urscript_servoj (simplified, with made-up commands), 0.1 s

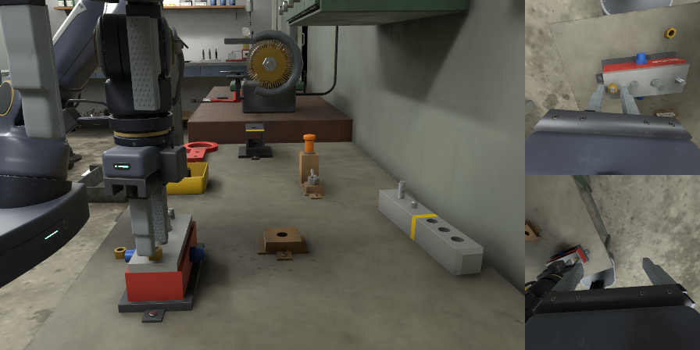R joints -14 28 -13 63 -14 90 3, 530 -252 273, 0 0 -100, 0 -100 0, 110. L joints -23 56 26 77 -39 70 -114, 465 -91 89, 0 0 -100, -9 100 0, 30. Torso joints 433. Camera 722 -527 313, -25 93 -28, 97 26 -1
right: servoj([-0.2503, 0.4972, -0.2305, 1.0994, -0.2398, 1.5724, 0.0476])
right: rq_move(0)
left: servoj([-0.3934, 0.9759, 0.4541, 1.3445, -0.6859, 1.2254, -1.9868])
left: rq_move(185)
set_torso([0.433])

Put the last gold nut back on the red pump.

left: servoj([-0.4114, 0.8993, 0.4137, 1.4174, -0.6306, 1.2069, -1.7455])
left: rq_move(176)
